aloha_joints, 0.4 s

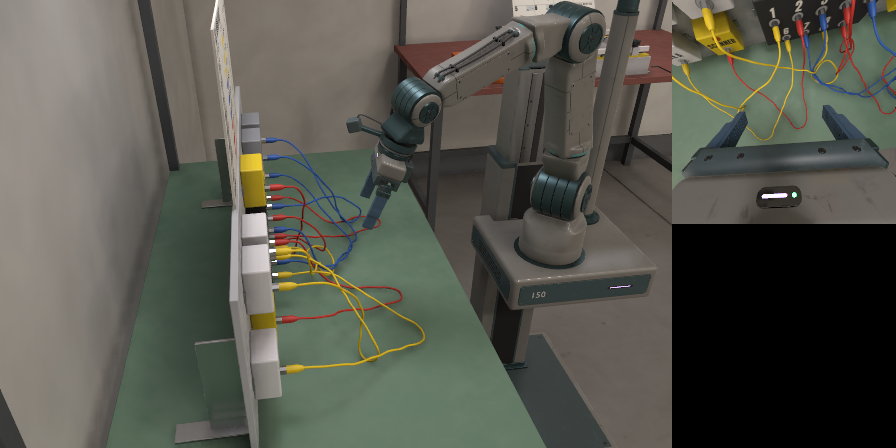R joints 44 7 -26 103 -9 52 32, 209 -474 253, -5 -37 -93, -99 13 0, 110. Torso joints 414. Base. Camera 1194 -644 821, -85 9 -52, 12 99 -2
[0.761, 0.120, -0.462, 1.793, -0.156, 0.904, 0.564, 1.00, 0.414, 0.000, 0.000, 0.000]

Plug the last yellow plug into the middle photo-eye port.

done
